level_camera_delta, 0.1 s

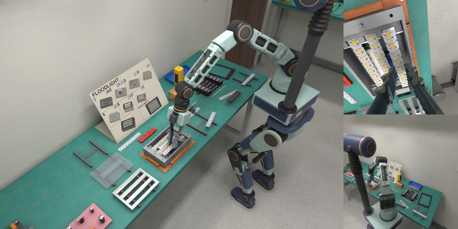R -8 1031 882, -19 94 -28, 77 -3 -64, 21. Base. Camera 1112, -1 69 72, 100 1 0

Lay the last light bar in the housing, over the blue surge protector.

R500516499500500500498 B500500500
